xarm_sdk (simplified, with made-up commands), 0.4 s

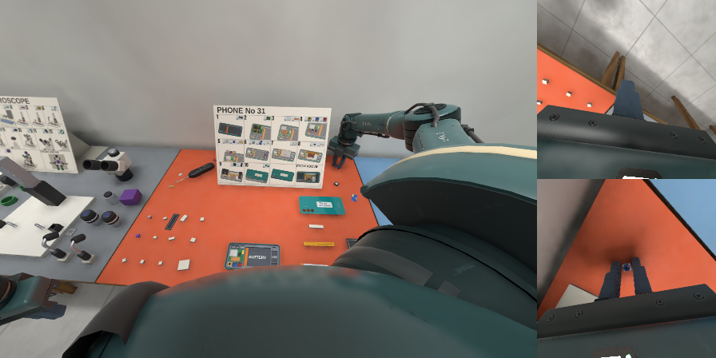R 415 -634 12, 0 -1 -100, -97 -23 0, 19. L 396 298 83, 0 -1 -100, 24 97 -1, 0. Base. Head -34 47. Camera 95 -44 558, 56 -39 -73, -56 -83 0
right.set_servo_cartesian([415.0, -634.2, 12.1, 179.8, -0.3, -76.9])
right.set_gripper_position(146)
left.set_servo_cartesian([396.3, 298.0, 83.4, -179.3, 0.1, 166.0])
left.set_gripper_position(0)
base.move(0.0, 0.0, 0.0)
head.move(-34.3, 47.0)

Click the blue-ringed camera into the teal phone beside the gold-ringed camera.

right.set_servo_cartesian([414.9, -633.9, 17.3, 179.6, -0.3, -76.8])
right.set_gripper_position(147)
left.set_servo_cartesian([396.6, 297.6, 83.4, -179.3, 0.0, 166.0])
left.set_gripper_position(1)
base.move(0.0, 0.2, 0.0)
head.move(-34.2, 47.0)
